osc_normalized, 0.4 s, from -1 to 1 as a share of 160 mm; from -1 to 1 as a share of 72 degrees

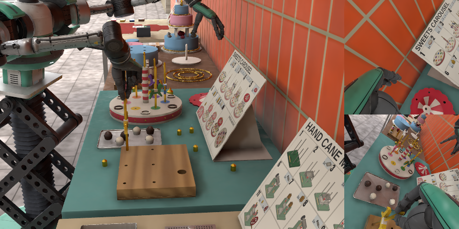R 483 -292 185, 0 0 -100, 0 100 0, 2, tips 15 39 123, 21 54 126, 7 57 125, -10 40 66, -22 39 59. L 656 298 260, 0 0 -100, -98 20 1, 96, tips 15 12 123, 21 -106 124, 4 -106 125, -13 -107 122, -28 -104 102. Base. Camera 858 -1389 573, -19 91 -37, 98 20 -1

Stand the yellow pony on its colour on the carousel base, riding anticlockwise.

[0.002, 0.003, 0.129, 0.000, 0.000, 0.000, 1.00, 0.000, 0.000, 0.000, 0.000, 0.000, 0.000, 0.000, 0.000, 0.000, 0.000, 0.000, 0.000, 0.000, 0.000, 0.000, 0.000, 0.000, 0.000, 0.000, 0.000, 0.000, -1.00, 0.000, 0.000, 0.000, 0.000, 0.000, 0.000, 0.000, 0.000, 0.000, 0.000, 0.000, 0.000, 0.000, 0.000, 0.000, 0.000, 0.000, 0.000]
